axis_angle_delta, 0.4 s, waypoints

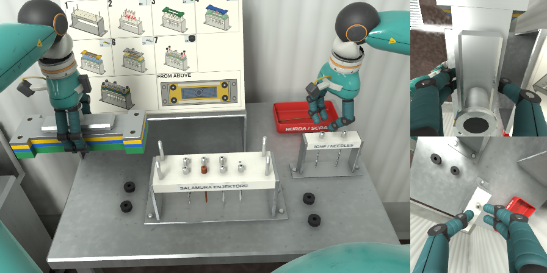R 481 -286 161, 9 1 -100, 97 21 9, 16, tips 0 -17 146, 12 16 147, -12 16 147. L 591 216 215, 0 0 -100, 94 -35 0, 51, tips 0 33 145, 12 -35 147, -12 -35 146. Base. Camera -24 165 692, 71 -24 -66, -36 -93 -5

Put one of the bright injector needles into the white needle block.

right position: -0.1 0.0 -0.3; rotation: -0.11 0.99 -0.12 0.3; gripper: 1.7; thumb: 0.0 0.0 0.0; index: 0.0 0.0 0.0; middle: 0.0 0.0 0.0
left position: -0.1 0.0 0.6; rotation: 0.47 -0.87 0.14 0.1; gripper: 3.6; thumb: 0.0 -4.2 -2.0; index: 0.0 3.6 -1.2; middle: 0.0 3.6 -1.2
base: 0.0 0.0 0.0
